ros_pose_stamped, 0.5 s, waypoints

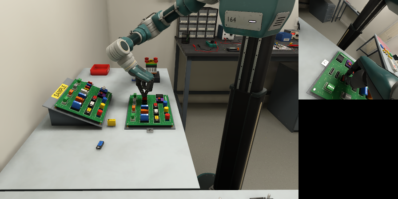R 308 -263 52, 0 0 -100, -76 65 0, 0, tips 14 42 124, 17 50 125, 7 44 63, -10 42 56, -22 42 51. Base. Camera 876 420 456, -59 -68 -44, -76 65 1
pose: {position: {x: 0.3083, y: -0.2628, z: 0.0519}, orientation: {x: -0.418, y: 0.908, z: 0.002, w: 0.001}}
gripper: {position: 0.0000}
thumb: {thumb_x: 0.0143, thumb_y: 0.0416, thumb_z: 0.1237}
index: {index_x: 0.0172, index_y: 0.0496, index_z: 0.1251}
middle: {middle_x: 0.0065, middle_y: 0.0443, middle_z: 0.0634}
ring: {ring_x: -0.0099, ring_y: 0.0417, ring_z: 0.0563}
little: {little_x: -0.0219, little_y: 0.0420, little_z: 0.0510}
base: {forward: 0.0000, left: 0.0000, turn_left: 0.000}

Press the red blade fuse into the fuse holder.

pose: {position: {x: 0.3081, y: -0.2616, z: 0.0494}, orientation: {x: -0.418, y: 0.909, z: 0.004, w: 0.001}}
gripper: {position: 0.0005}
thumb: {thumb_x: 0.0181, thumb_y: 0.0687, thumb_z: 0.1104}
index: {index_x: 0.0222, index_y: 0.0228, index_z: 0.1105}
middle: {middle_x: 0.0066, middle_y: 0.0443, middle_z: 0.0633}
ring: {ring_x: -0.0107, ring_y: 0.0435, ring_z: 0.0555}
little: {little_x: -0.0217, little_y: 0.0420, little_z: 0.0508}
base: {forward: 0.0001, left: 0.0001, turn_left: 0.000}
